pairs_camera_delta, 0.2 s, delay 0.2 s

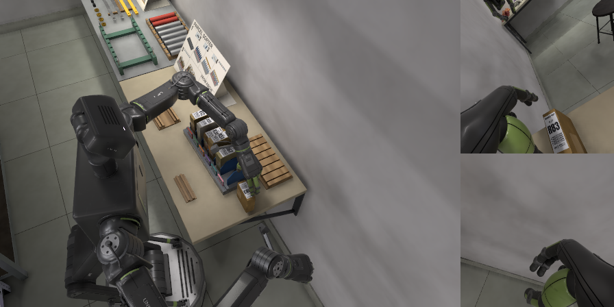R 193 359 1059, 0 58 81, 98 -17 12, 26, tips 15 26 125, 24 67 125, 6 67 125, -10 40 66, -22 39 59. L 63 108 1354, 1 58 81, -49 -70 51, 96, tips 15 12 123, 24 -106 124, 7 -106 125, -10 -40 66, -22 -39 59. Base. Camera 1326, 1 -59 -81

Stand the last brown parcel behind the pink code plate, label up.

R: position x=+0 y=+0 z=+0 rotation rx=-0.1 ry=+0.0 rz=+0.0 grip=-1 thumb thumb_x=+0 thumb_y=+0 thumb_z=+0 index index_x=+0 index_y=+1 index_z=+0 middle middle_x=+0 middle_y=+0 middle_z=+0 ring ring_x=+0 ring_y=+0 ring_z=+0 little little_x=+0 little_y=+0 little_z=+0 | L: position x=-2 y=+12 z=+8 rotation rx=-3.3 ry=+2.7 rz=+2.9 thumb thumb_x=+0 thumb_y=+0 thumb_z=+0 index index_x=+0 index_y=+0 index_z=+0 middle middle_x=+0 middle_y=+0 middle_z=+0 ring ring_x=+0 ring_y=+0 ring_z=-1 little little_x=+0 little_y=+0 little_z=+0 | base forward=+0 left=+0 turn_left=+0.0
